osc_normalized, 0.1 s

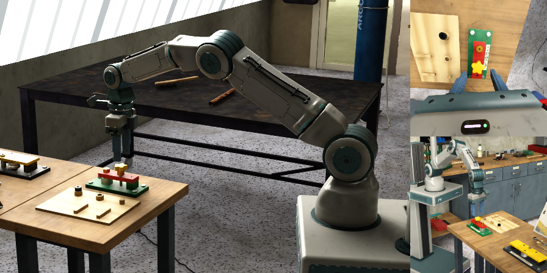R 659 -267 110, 0 0 -100, -18 -98 0, 55. Camera 247 1518 734, 9 -95 -30, -99 -10 1

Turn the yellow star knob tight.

[-0.051, 0.030, 0.097, 0.000, 0.000, 0.000, 0.01]
